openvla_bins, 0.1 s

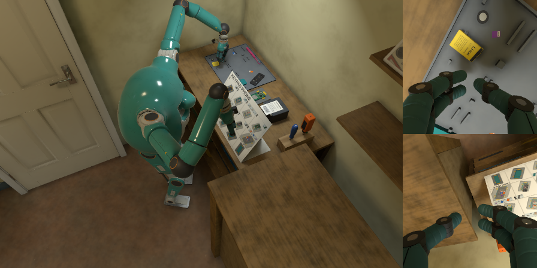R 131 -19 1283, 29 56 78, -12 -78 61, 22, tips 0 -20 145, 12 19 146, -12 19 147. L 142 -510 2052, 2 58 82, 60 -66 45, 9, tips 0 14 146, 12 -12 147, -12 -12 147. Base. Camera 2275, -3 -58 -82

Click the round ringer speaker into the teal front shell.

128 128 128 128 128 128 45 128 128 128 128 128 128 128 128 128 121 122 133 128 109 103 18 128 128 128 128 128 128 128 128 128 128 128 128
